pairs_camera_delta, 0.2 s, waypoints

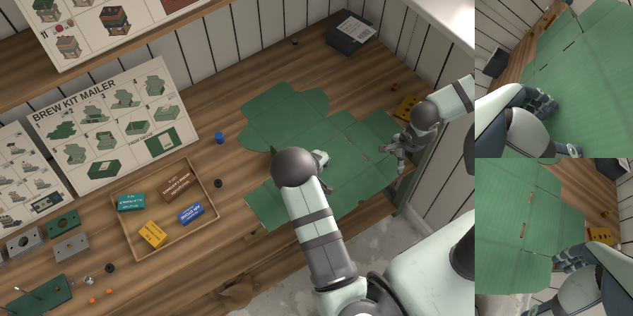R 453 7 1234, 9 76 64, 7 -65 76, 75, tips 13 -5 104, 17 83 105, 4 83 105, -10 84 102. L 245 44 1303, 12 49 86, -53 76 -37, 56, tips 13 -4 104, 17 -72 105, 3 -74 105, -10 -74 102. Base. Camera 2030, -13 -50 -85

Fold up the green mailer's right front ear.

R: position x=+32 y=-1 z=+9 rotation rx=-1.7 ry=+5.3 rz=+9.1 thumb thumb_x=+0 thumb_y=+0 thumb_z=+0 index index_x=+0 index_y=+0 index_z=+0 middle middle_x=+0 middle_y=+1 middle_z=+0 ring ring_x=+0 ring_y=+0 ring_z=+0 | L: position x=+0 y=+6 z=+7 rotation rx=+0.1 ry=-0.2 rz=+0.1 thumb thumb_x=+0 thumb_y=-1 thumb_z=+1 index index_x=+0 index_y=-2 index_z=+1 middle middle_x=+0 middle_y=+0 middle_z=+0 ring ring_x=+0 ring_y=+0 ring_z=+0 | base forward=+1 left=+1 turn_left=+0.0
